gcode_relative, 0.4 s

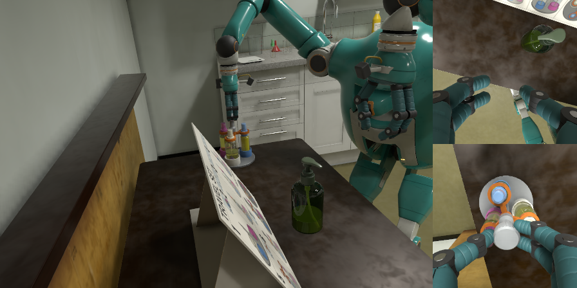R 402 -397 175, 1 -2 -100, 62 79 -1, 22, tips 0 -19 145, 12 19 146, -12 20 146. L 512 149 280, 9 -8 -99, -33 -94 5, 35, tips 0 27 145, 12 -26 146, -12 -25 146. Base. Camera 1116 398 527, -57 -72 -39, -75 65 -11

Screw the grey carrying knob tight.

T1 G91 G1 X-0.8 Y0.1 Z-0.3 A0.0 B-0.1 C-0.9 S29.3
T1 M100 (thumb) 0.0 -21.9 6.7
T1 M100 (index) 0.0 16.5 4.1
T1 M100 (middle) 0.0 18.5 5.1
T2 G91 G1 X0.0 Y0.0 Z0.0 A0.0 B0.0 C0.0 S35.8
